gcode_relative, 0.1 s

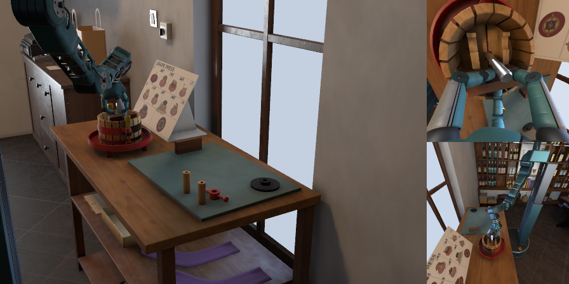R 338 495 142, 28 14 -95, 91 -36 21, 21, tips 0 -15 148, 13 7 148, -24 14 152. Base. Camera 67 -1293 678, 32 88 -34, 94 -34 0

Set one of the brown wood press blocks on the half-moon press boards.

G91 G1 X-0.1 Y1.7 Z-1.8 A-1.7 B-0.3 C0.0 S6.6
